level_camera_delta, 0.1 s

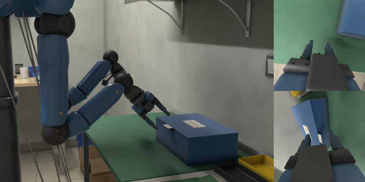R 97 364 1359, 66 71 23, -68 70 -23, 64. L -31 338 1705, 43 89 14, 32 0 -95, 43. Base. Camera 1334, 0 18 98, 100 0 0

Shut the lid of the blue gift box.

R498488473496501510504 L500500500 B500500500
